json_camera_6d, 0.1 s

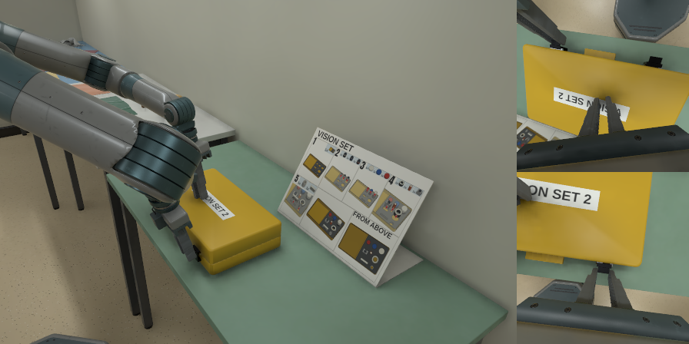R -185 210 1072, 20 79 58, 56 39 -73, 26. L -175 67 1235, 18 92 35, -78 -8 62, 15. Base. Camera 743, 1 -88 -47
{"right": {"position": [-0.185, 0.210, 1.072], "rotation": [0.804, -0.469, 0.365, 0.559, 0.391, -0.731], "gripper": 0.026}, "left": {"position": [-0.175, 0.067, 1.235], "rotation": [-0.595, 0.387, -0.704, -0.783, -0.081, 0.617], "gripper": 0.015}, "base": [0.000, 0.000, 0.000]}

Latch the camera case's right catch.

{"right": {"position": [-0.185, 0.210, 1.073], "rotation": [0.805, -0.468, 0.365, 0.559, 0.392, -0.730], "gripper": 0.023}, "left": {"position": [-0.174, 0.072, 1.236], "rotation": [-0.596, 0.385, -0.705, -0.782, -0.076, 0.619], "gripper": 0.015}, "base": [0.000, 0.000, 0.000]}
